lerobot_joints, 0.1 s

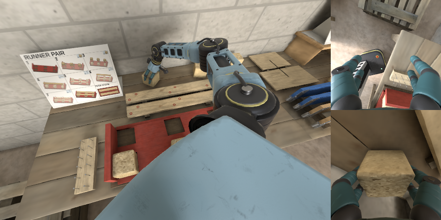R joints 73 58 -93 58 -83 51 73, 594 -461 23, 33 8 -94, -25 97 0, 86, tips 19 -52 131, 19 50 131, -19 50 131, -19 -53 131. L joints 72 95 -74 129 -90 87 19, 344 363 158, 0 0 -100, 96 -27 0, 103, tips 19 59 131, 19 -59 131, -19 -59 131, -19 59 131. Torso joints 710. Base. Head -48 57. Camera 100 -52 584, 36 -40 -84, -74 -67 0
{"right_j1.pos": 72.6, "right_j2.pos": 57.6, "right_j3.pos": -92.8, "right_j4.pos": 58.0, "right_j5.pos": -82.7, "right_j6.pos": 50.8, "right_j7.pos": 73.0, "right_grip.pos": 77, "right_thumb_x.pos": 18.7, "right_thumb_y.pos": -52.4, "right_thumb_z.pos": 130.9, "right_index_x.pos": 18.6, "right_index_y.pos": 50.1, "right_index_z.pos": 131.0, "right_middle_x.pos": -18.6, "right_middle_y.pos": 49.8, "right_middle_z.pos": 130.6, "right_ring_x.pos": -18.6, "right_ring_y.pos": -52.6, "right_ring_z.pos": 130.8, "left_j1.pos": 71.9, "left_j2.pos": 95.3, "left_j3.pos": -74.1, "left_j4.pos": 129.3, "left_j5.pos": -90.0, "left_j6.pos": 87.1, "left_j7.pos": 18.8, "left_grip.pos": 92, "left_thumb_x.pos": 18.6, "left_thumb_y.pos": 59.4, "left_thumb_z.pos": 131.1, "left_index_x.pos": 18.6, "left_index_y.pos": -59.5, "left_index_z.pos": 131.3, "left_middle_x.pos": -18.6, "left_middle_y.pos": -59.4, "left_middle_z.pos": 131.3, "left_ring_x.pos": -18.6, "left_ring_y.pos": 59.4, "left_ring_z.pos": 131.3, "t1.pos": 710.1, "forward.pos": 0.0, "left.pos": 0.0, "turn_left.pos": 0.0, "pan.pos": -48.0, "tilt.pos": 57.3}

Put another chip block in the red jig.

{"right_j1.pos": 72.6, "right_j2.pos": 57.7, "right_j3.pos": -92.8, "right_j4.pos": 58.0, "right_j5.pos": -82.7, "right_j6.pos": 50.9, "right_j7.pos": 73.1, "right_grip.pos": 61, "right_thumb_x.pos": 18.7, "right_thumb_y.pos": -21.4, "right_thumb_z.pos": 128.9, "right_index_x.pos": 18.6, "right_index_y.pos": 3.1, "right_index_z.pos": 123.0, "right_middle_x.pos": -18.6, "right_middle_y.pos": 1.8, "right_middle_z.pos": 121.6, "right_ring_x.pos": -18.6, "right_ring_y.pos": -5.3, "right_ring_z.pos": 123.9, "left_j1.pos": 71.9, "left_j2.pos": 95.3, "left_j3.pos": -74.1, "left_j4.pos": 129.3, "left_j5.pos": -90.0, "left_j6.pos": 87.0, "left_j7.pos": 18.8, "left_grip.pos": 92, "left_thumb_x.pos": 18.6, "left_thumb_y.pos": 60.1, "left_thumb_z.pos": 131.0, "left_index_x.pos": 18.6, "left_index_y.pos": -59.2, "left_index_z.pos": 131.4, "left_middle_x.pos": -18.6, "left_middle_y.pos": -60.2, "left_middle_z.pos": 131.3, "left_ring_x.pos": -18.6, "left_ring_y.pos": 59.7, "left_ring_z.pos": 131.4, "t1.pos": 710.1, "forward.pos": 0.1, "left.pos": 0.0, "turn_left.pos": 0.0, "pan.pos": -48.0, "tilt.pos": 57.3}
